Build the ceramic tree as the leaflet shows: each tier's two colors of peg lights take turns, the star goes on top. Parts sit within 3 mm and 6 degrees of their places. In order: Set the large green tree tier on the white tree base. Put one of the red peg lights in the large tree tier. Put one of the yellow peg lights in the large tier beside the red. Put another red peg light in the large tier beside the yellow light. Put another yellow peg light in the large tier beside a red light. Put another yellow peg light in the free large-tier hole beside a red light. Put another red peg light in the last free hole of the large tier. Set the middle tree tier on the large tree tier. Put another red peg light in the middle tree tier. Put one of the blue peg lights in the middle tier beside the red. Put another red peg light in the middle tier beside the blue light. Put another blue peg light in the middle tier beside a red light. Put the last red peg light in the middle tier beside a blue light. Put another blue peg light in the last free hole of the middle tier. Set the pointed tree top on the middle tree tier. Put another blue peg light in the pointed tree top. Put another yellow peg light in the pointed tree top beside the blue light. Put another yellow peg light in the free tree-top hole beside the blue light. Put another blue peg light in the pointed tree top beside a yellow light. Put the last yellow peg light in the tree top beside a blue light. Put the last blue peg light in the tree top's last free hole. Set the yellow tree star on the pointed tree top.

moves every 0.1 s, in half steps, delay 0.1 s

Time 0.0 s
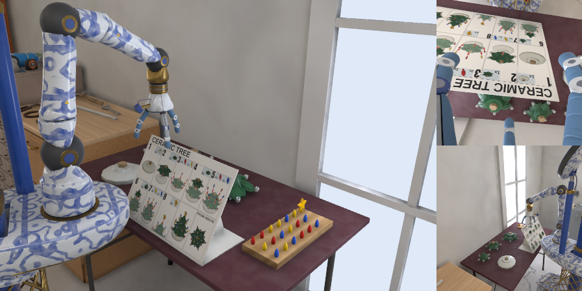C522 R454622566500600501461500592142t500418647i571541647m429541647e403528511

hold
R502492501500502500500t500506500i495497500m505497500
R505478503500504500500t500512500i490494500m510494500
R519474514500508500500i490494500m510494500
R540478530500514500500t500509499i491495499m509495499
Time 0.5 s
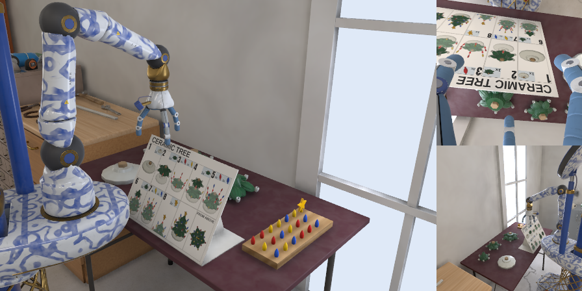C522 R455619567501600501463499593131t500427647i564537647m436537647e403528510

R561492545500522500500t500506500i491495500m509495500
R577512558500530500500t500506500i490495500m510495500
R581528562500534500500t500506500i490494500m510494500
R580536561501536498500t500507500i490494500m510494500
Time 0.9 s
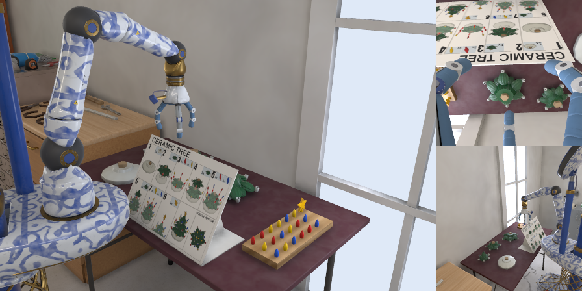C522 R469619577500600500481500598109t500435647i553531647m447531647e414531519

R574542556501538498500t500507500i490494500m510494500
R568544550501538498500t500508500i490494500m510494500
R565548547501538498500t500508500i490494500m510494500
R563550546502540497500t500509500i490494500m510494500
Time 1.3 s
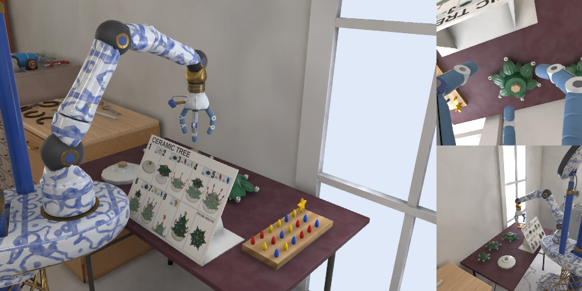C522 R484628590499600500509500600085t500444647i541524647m459524647e429540532

R563552546502538497500t500509500i496497500m504497500
R560556547501538498500t500509500i496498500m504498500
R559564546501538498500t500511500
R560570544501538498500t500504499i492496498m508496498
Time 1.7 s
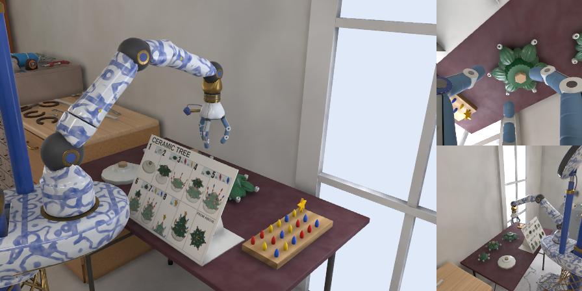C522 R497640600499600500537500593067t500455647i535520647m465520647e441553544

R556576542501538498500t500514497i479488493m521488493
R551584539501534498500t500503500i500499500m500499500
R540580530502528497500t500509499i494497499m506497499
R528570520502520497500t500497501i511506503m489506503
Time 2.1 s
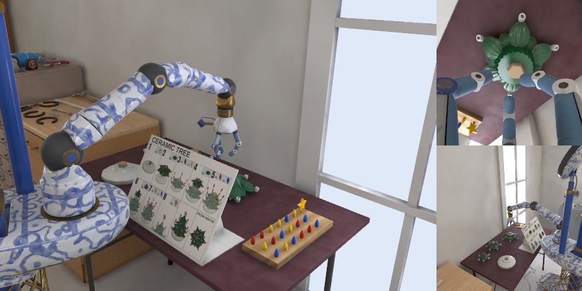C522 R510659609500600500562501578047t500465646i526515645m474515645e452577556

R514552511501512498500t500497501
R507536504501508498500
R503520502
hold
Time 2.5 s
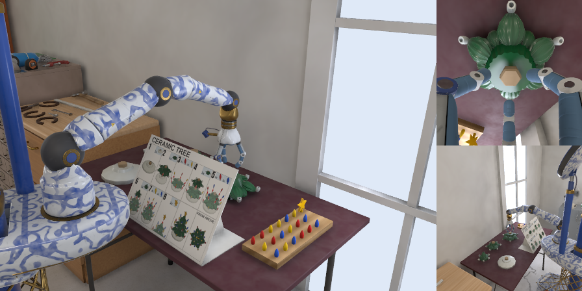C522 R512667611500600500567500574058t500462647i532518646m468518646e454583558

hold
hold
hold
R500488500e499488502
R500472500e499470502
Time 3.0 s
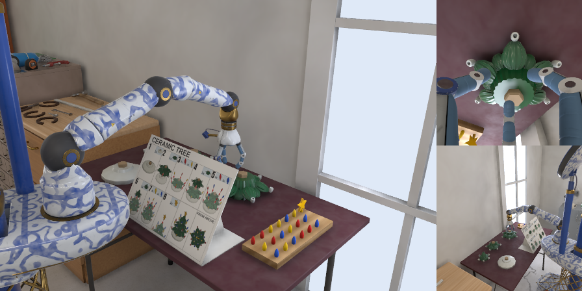C522 R512667611501600500567499574059t500462647i532518646m468518646e454583558

R498458499e500458500
R499454497e498456499
R501456498e500460500
R500468500e502466501
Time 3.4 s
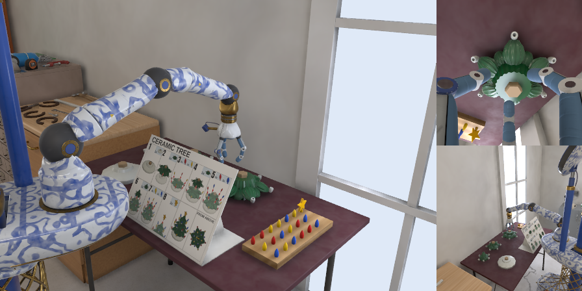C522 R512659611501600500567499574059t500462647i532518646m468518646e453575558

R500484500
hold
hold
hold
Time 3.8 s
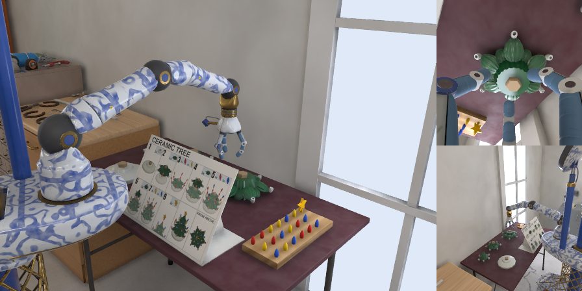C522 R512655611500600500567499574059t500462647i532518646m468518646e454571558

hold
hold
B505495500
B514488500
B522480500
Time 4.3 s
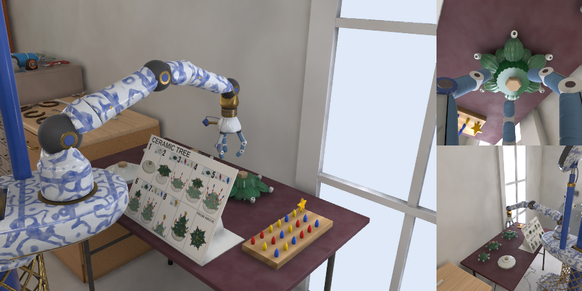C522 R512655611501600500567499574059t500462647i532518646m468518646e455571558

B527476500
B526477500
B519483500
B509491500
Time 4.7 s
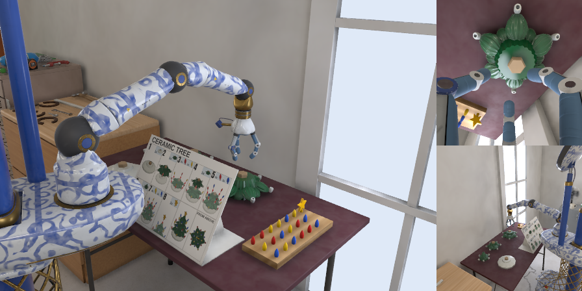C522 R527655606500600500567499574059t500462647i532518646m468518646e468571553

hold
hold
hold
hold
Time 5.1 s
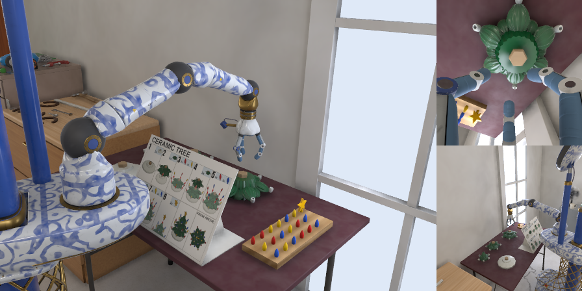C522 R529655605501600500567499574059t500462647i532518646m468518646e471571552

hold
hold
R497502505
R494506510
R491522518
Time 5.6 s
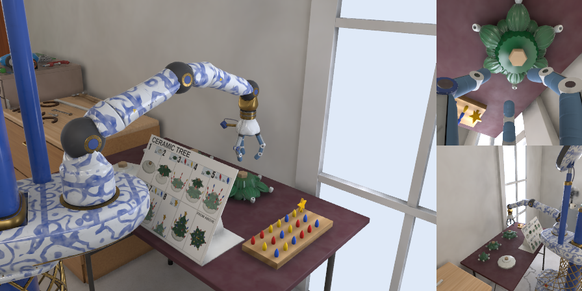C522 R529655605501600500567499574059t500462647i532518646m468518646e471571552

R489538521500502500500
R491546518
R494544513
R496534507
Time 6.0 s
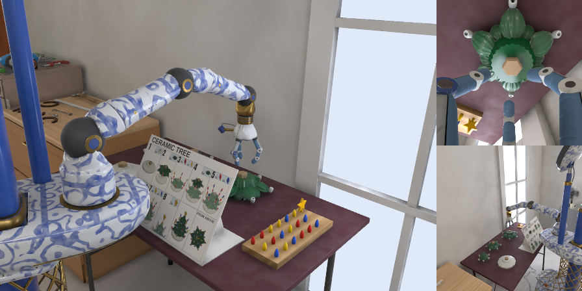C522 R527663609500600500568500573059t500462647i532518646m468518646e471578555

R497520505
R499508502
R500502500
hold
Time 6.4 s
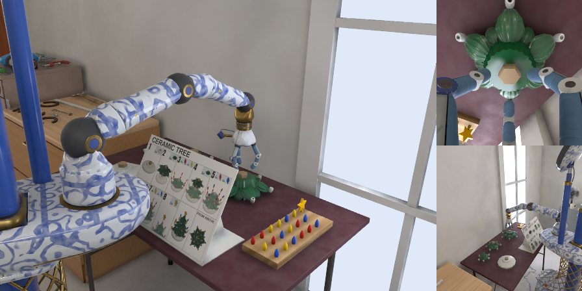C522 R526668610500600500568500573059t500462647i532518646m468518646e471580556

hold
R500516500503500499500t500503500i498499500m502499500
R502532501503502499500t500505500i496498500m504498500
R500534500t500505500
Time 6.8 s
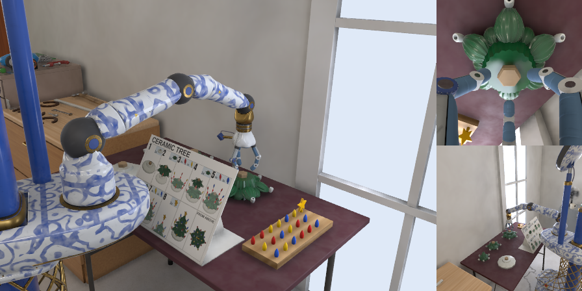C522 R526671610501600501568499573056t500464647i531518646m469518646e471581556

R500530500t500505500i496498500m504498500
R501520498t500505500i496498500m504498500
R501512498t500505500i496498500m504498500
Rt500505500i496498500m504498500
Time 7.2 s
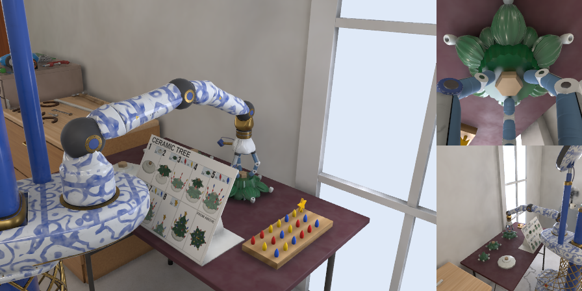C522 R527676610501600501569499573046t500470647i527516646m473516646e472584556

R500500500t500505500i496498500m504498500
R500500500t500505500i496498500m504498500
Rt500505500i496498500m504498500
Rt500501500i496498500m504498500
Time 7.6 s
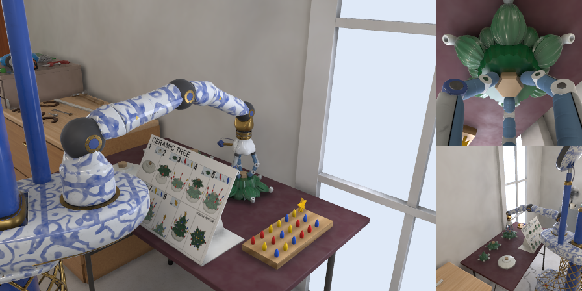C522 R526676610501600501569499573036t500475647i523513646m477513646e472585556

Ri496498500m504498500
Rt500502499i500499500m500499500
R500498500t500514494i486492493m514492493
R500494500t500526488i473484483m527484483
R500488500t500533481i464479472m536479472
R500474500t500531482
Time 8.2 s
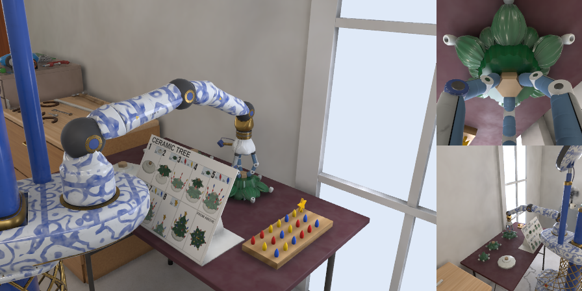C522 R526676610500600501569499573030t500478646i520512646m480512646e472584556

R499458502
R491450511m534479473
R480442525500502500500
R454444535500506500500
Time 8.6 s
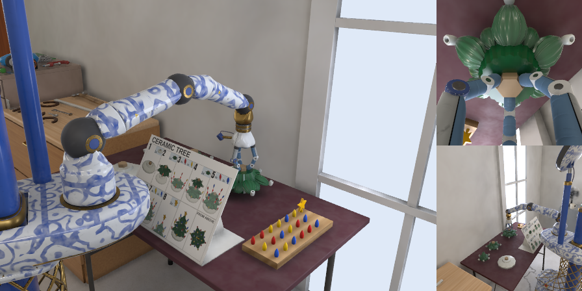C522 R525668612501600501569499573029t500478646i520512646m481512646e471581556

R431448539500506500500
R415456539500508500500
R411464537500508500500
R408470534499508502500
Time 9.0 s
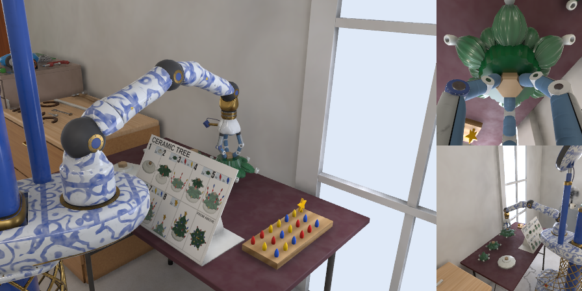C522 R507658622501600501573498568029t500478646i520512646m481512646e460568560

R403474534501510503500
R402476533502512501500
R403478531500512500500
R402480528499510502500
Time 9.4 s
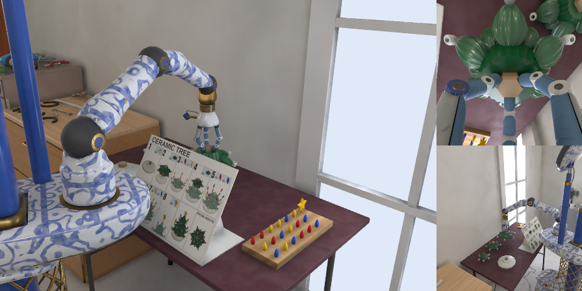C522 R489654628501600502578498563029t500478646i520512646m481512646e451561563

R402482528499510502500
R400484527500512500500
R400486527500512500500
R401488526502512501500
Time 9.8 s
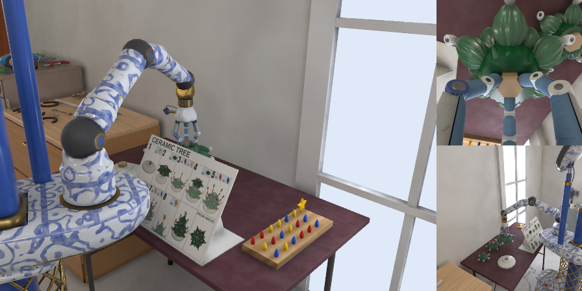C522 R467652634501600501583499556029t500478646i520512646m481512646e439556565

R401488526502512501500
R400490525499512502500
R399492522499510502500
R399494522500510500500
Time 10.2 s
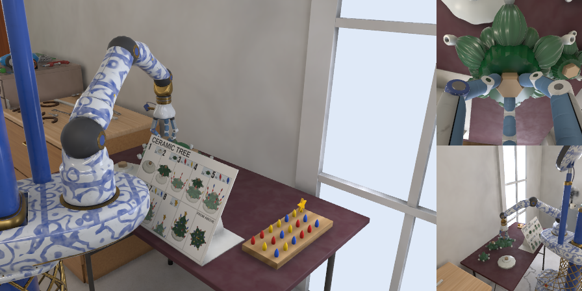C522 R445651640500600501588500548029t500478646i520512646m481512646e428554567

R400496520500510500500
R400498520502510501500
R401500518502510501500
R402504514502508501500
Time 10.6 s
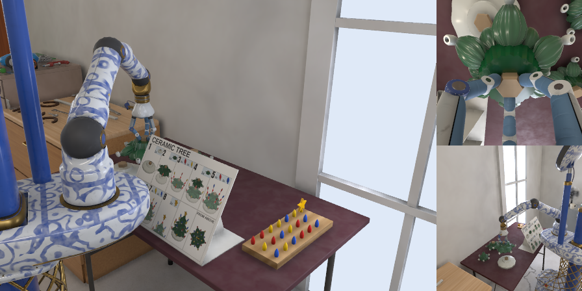C522 R420652645500600501592500540029t500478646i520512646m481512646e413556570

R406508507500506500500
R422512503500506500500
R441514496
R463514491
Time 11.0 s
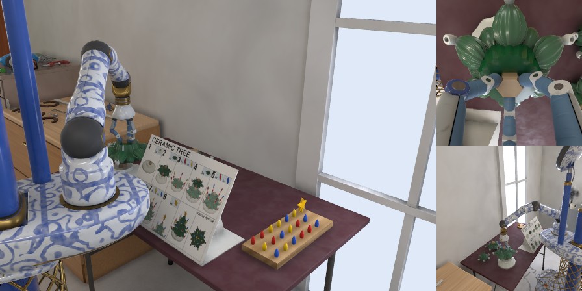C522 R403655645500600501593500536029t500478646i520512646m481512646e405559571

R480510490
R494502494500502500500
hold
hold
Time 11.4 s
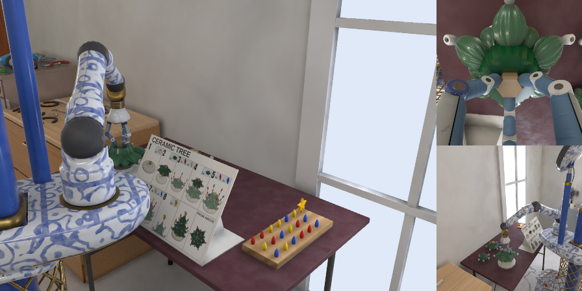C522 R400658644500600501593500536029t500478646i520512646m481512646e403559571

hold
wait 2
R499492497
hold
hold
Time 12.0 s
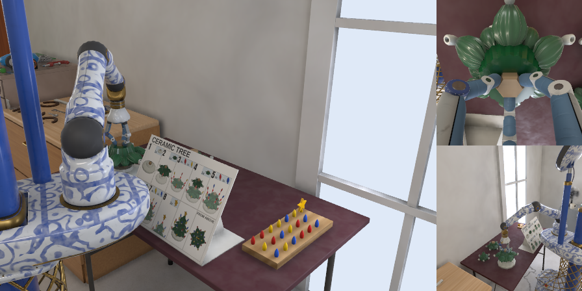C522 R400657644500600501593500536029t500478646i520512646m481512646e403558571

hold
R500504500
R499514497
R499516497
R499510497
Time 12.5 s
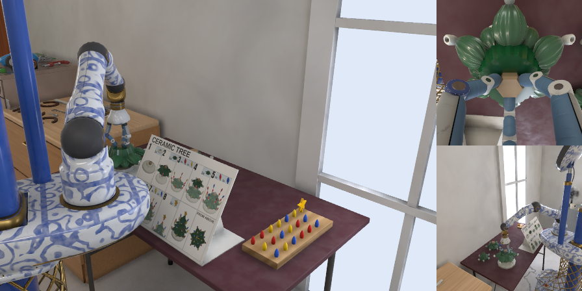C522 R400660644500600501593500536029t500478646i520512646m481512646e403559571

R500508500
R500508500
R500508500t500529483i466478473m535479473
R501508498
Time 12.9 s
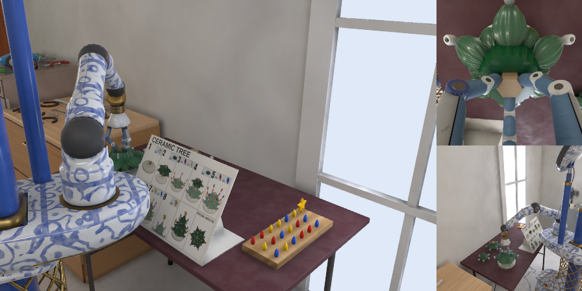C522 R400663644500600501593500536029t500478646i520512646m481512646e403561572

hold
R501496498
hold
hold
R498500499t500516493i480488489m519488489
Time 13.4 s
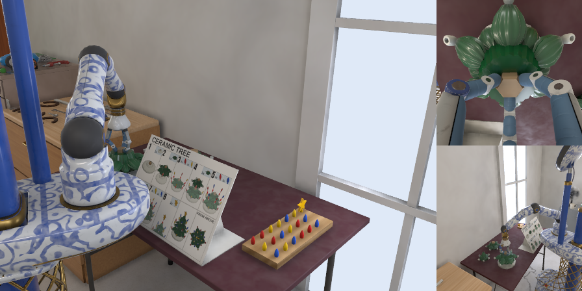C522 R400665644500600501593500536029t500478646i520512646m481512646e403562572

Rt500500499i499500500m501500500
Rt500499500i501500500m499500500
Rt500498500i501500500m499500500
R501496498t500499500i501500500m499500500
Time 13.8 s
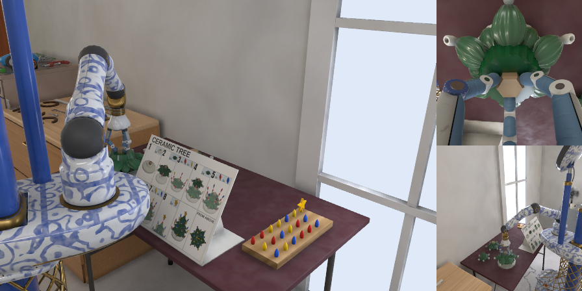C522 R400665644500600501593500536033t500476646i522513646m479513646e403562572

R501490498t500498500i502501500m498501500
R500476500t500493500i506503500m494503500
R500464500i506503500
R500464500i504502500
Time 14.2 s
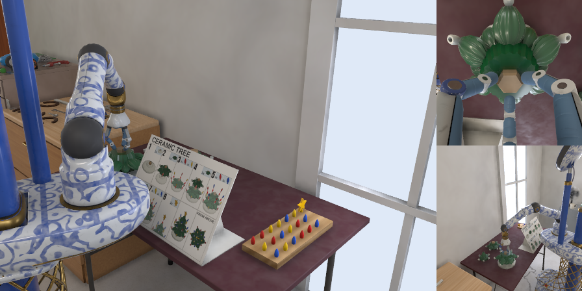C522 R400661644500600501593500536041t500472646i525515646m476515646e403561572

R500468500
R500480500m499500500
hold
hold
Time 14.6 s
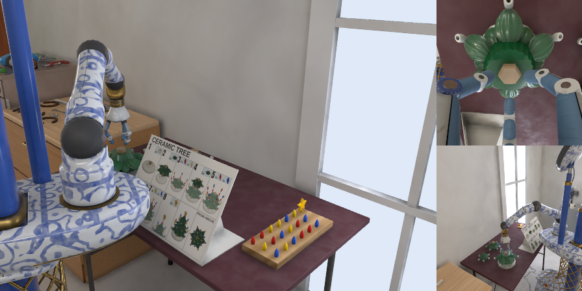C522 R400656644500600501593500536048t500468646i528516646m473516646e403558570

hold
hold
R514498500t500502500i498499500m502499500
R530496497t500504500i496498500m504498500
R548494487t500504500
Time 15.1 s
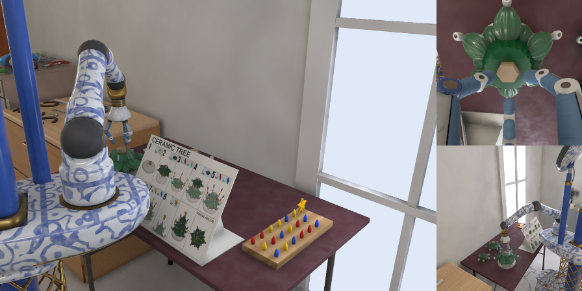C522 R403656644500600501593500536044t500470646i527516646m474515646e405557570

R564494476t500504500i496498500m504498500
R582496464t500504500i496497500m504498500
R597498454t500504500i496497500m503497500
R600500449t500501499i498498499m502498499
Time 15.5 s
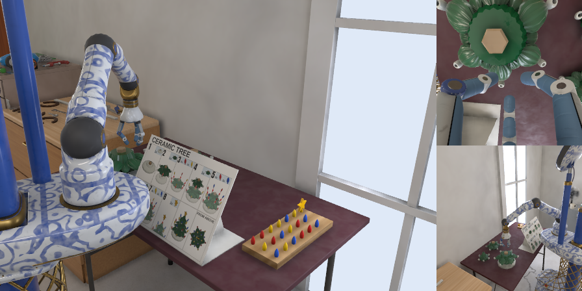C522 R417655638500600502593500536036t500474646i523513647m478513646e410553568

R599500447t500505499i493496498m506496498
R598502445t500501500i499499500m501500500
R598502445t500504500i495498499m504498499e540480478
R597502443t500499501i502501501m498501501
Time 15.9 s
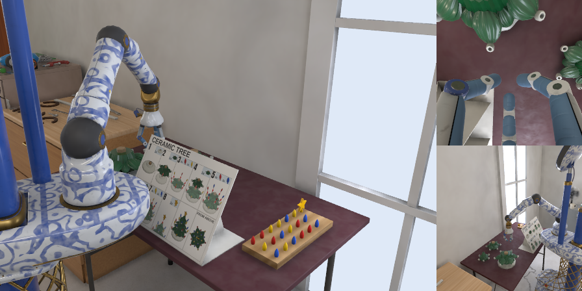C522 R439655627500600502593500536027t500478646i518510646m482511645e421546562

R595504442
R597504443
R595506442
R594506441
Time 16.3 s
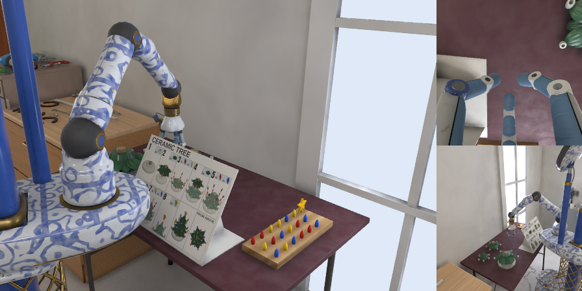C522 R461656614500600502593499536029t500477646i520511646m480511646e431543557

R595504442
R595506442
R594508441
R594508441
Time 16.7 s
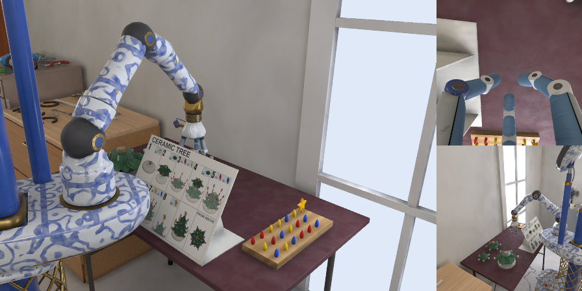C522 R482658602500600502593499536030t500477646i520511646m480511646e443543552

R594508441
R594508441498502499500
R592508440
R593510438
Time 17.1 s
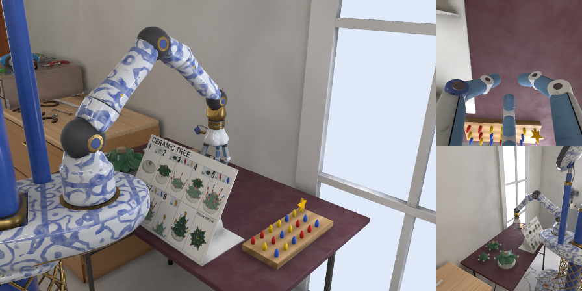C522 R503660589500600501594499535030t500477646i520511646m480511646e454545547

R593512438500500500500
R592512440
R590512438
R591514437
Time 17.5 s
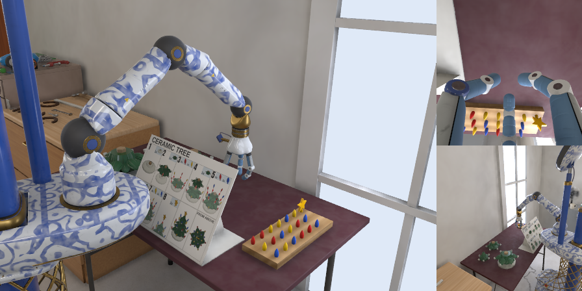C522 R526663574500600501594500535030t500477646i520511646m480511646e469552540

R591516437
R590518436
R588518435
R588522435
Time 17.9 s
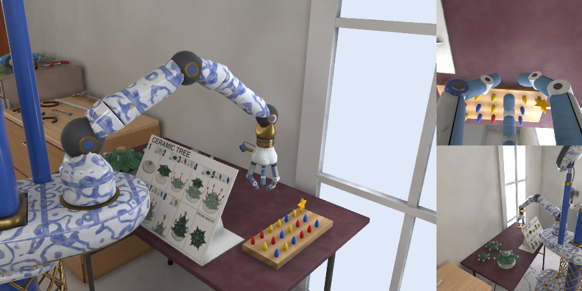C522 R543666561500600501594500535030t500477646i520511646m480511646e478560534

R586524434
R582530433
R575532436501502498500
R557536446
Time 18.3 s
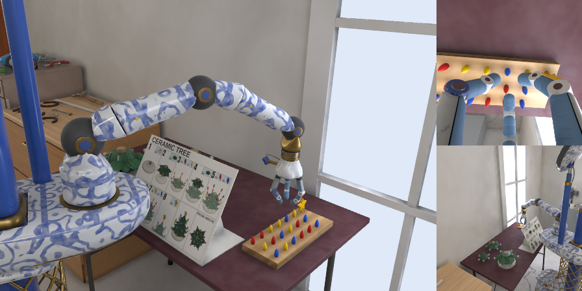C522 R562672547500600501594500535030t500477646i520511646m480511646e489575526

R538536458
R520530472499500497500
R507522485
R501510494
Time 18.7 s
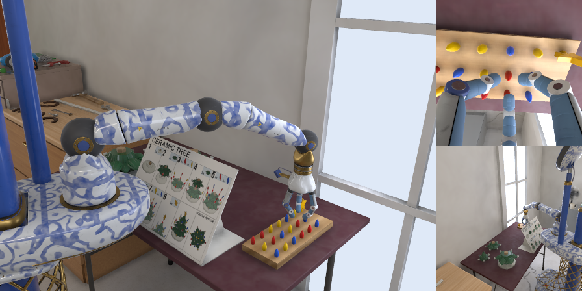C522 R569679539500600501594499534030t500477646i520511646m480511646e494590520

R501502498
hold
hold
R499518502t500503500i498499500m501499500
R499534502t500505500i496498500m503498500
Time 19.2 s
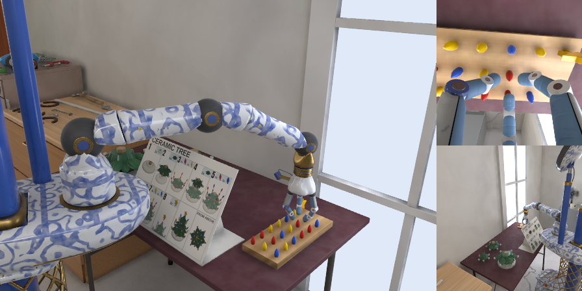C522 R569680538501600501594499534030t500477646i520511646m480511646e494591520

R499536502
R500526500t500505500i496498500m503498500
R498514499t500505500i496498500m503498500
R500504500t500505500i496498500m503498500
